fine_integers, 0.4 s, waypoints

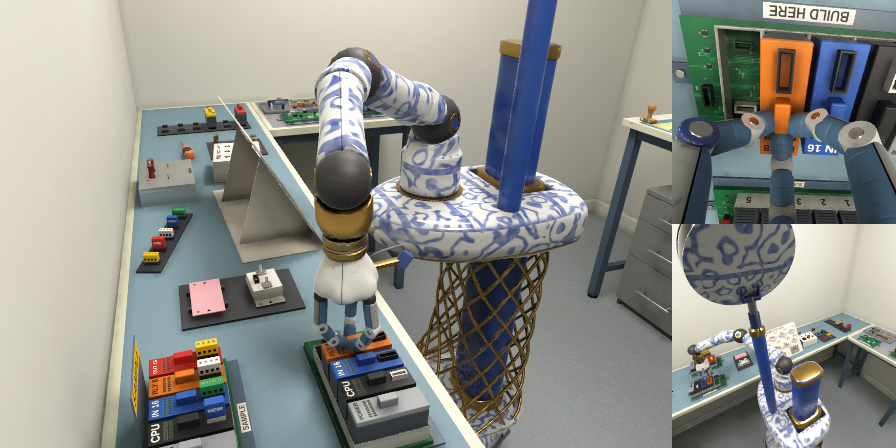R 421 470 87, -4 1 -100, 43 90 -1, 4, tips 0 -14 144, 8 5 143, -6 1 144. Base. Camera 615 1037 578, -26 -85 -45, -96 29 0
42110,47047,8661,-6853,-30277,-50,436,0,-1421,14426,815,534,14341,-643,144,14394,0,0,0

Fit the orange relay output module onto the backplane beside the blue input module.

42001,47061,7217,-6830,-30265,13,2100,0,1073,12929,-1884,-1072,12042,2068,-1260,11889,-6,1,3
